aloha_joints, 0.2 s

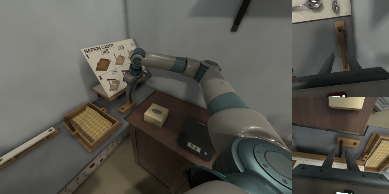R joints 90 49 -80 105 82 -83 32, 668 -255 121, 30 13 -95, -39 92 0, 40. L joints 92 76 -88 105 88 -91 -39, 540 526 80, 8 3 -100, 92 38 9, 51. Torso joints 600. Base. Camera 128 -44 528, 67 -41 -62, -53 -85 0
[1.612, 1.331, -1.527, 1.826, 1.531, -1.588, -0.686, 0.40, 1.569, 0.863, -1.396, 1.831, 1.436, -1.455, 0.566, 0.31, 0.600, 0.000, 0.000, 0.000]

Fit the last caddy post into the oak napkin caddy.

[1.612, 1.332, -1.527, 1.827, 1.531, -1.588, -0.686, 0.40, 1.531, 0.853, -1.407, 1.821, 1.399, -1.421, 0.567, 0.31, 0.600, 0.000, 0.000, 0.000]
